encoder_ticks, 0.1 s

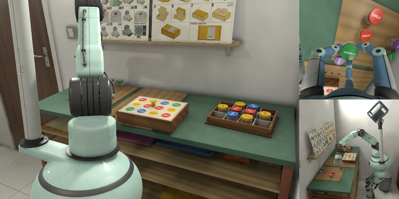R joints -38 39 73 2 55 50, 474 415 128, 4 17 -99, 97 -23 0, 39, tips 0 -27 146, 25 14 146, -24 14 146. Torso joints 280. Base. Camera -568 -490 535, 82 44 -37, 46 -89 -5
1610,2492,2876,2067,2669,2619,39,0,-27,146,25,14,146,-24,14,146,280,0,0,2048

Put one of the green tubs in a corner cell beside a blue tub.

1661,2435,2971,2090,2639,2539,25,0,-13,140,6,3,137,-5,3,138,280,0,0,2048
